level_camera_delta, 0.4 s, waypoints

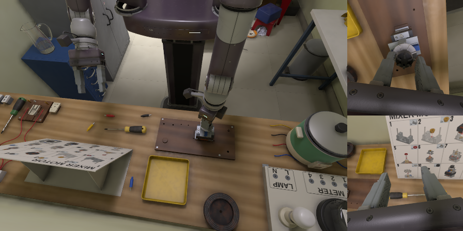R -286 437 359, 4 64 -77, -100 0 -4, 58. L 109 584 308, 0 100 -1, 56 1 83, 40. Base. Camera 738, -3 87 50, 100 4 0

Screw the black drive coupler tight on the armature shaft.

R500500500 L500500500500393501500
